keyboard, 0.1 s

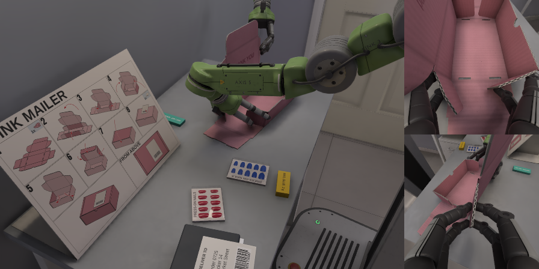R 202 475 1131, -8 70 -71, -99 0 11, 0, tips 19 -3 146, 18 10 146, -18 4 145, -18 -10 145. L 114 584 892, 44 73 52, 77 -1 -64, 126, tips 19 99 132, 18 -58 147, -18 -46 148, -18 52 145. Base. Camera 612, 0 60 80, 100 0 0

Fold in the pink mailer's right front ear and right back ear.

R> q1 L> x1
